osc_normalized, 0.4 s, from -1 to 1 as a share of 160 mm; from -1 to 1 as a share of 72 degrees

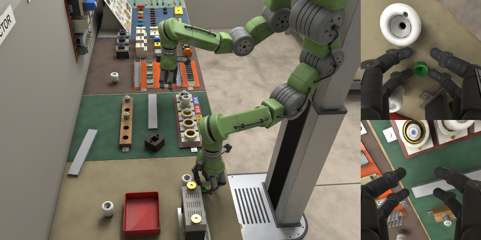R 482 -150 94, 2 0 -100, 28 96 1, 40, tips 19 -29 146, 18 27 147, -18 27 146, -18 -27 146. L 378 352 22, 0 0 -100, -56 83 0, 24, tips 19 20 146, 18 -20 146, -18 -20 146, -18 21 145. Base. Camera 549 1083 927, -8 -76 -64, -100 8 2

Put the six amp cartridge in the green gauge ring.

[0.434, 0.392, -0.061, -0.005, -0.023, 0.092, 0.52, 0.000, -0.001, 0.005, 0.000, 0.002, 0.008, 0.000, 0.000, 0.008, 0.000, 0.000, 0.008, 0.000, 0.001, -0.033, 0.000, 0.000, 0.000, 0.76, 0.000, -0.035, -0.012, 0.000, 0.050, -0.012, 0.000, 0.048, -0.012, 0.000, -0.049, -0.012, 0.000, 0.000, 0.000]
